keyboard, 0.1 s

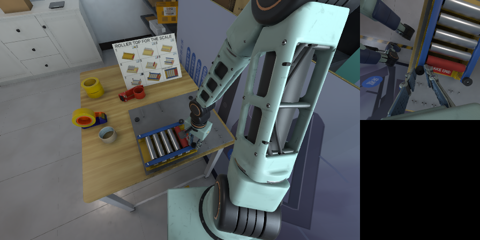R 70 651 339, -2 100 0, -80 -2 60, 26. Camera 734, 0 80 60, 100 0 0

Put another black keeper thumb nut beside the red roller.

> e13 x4
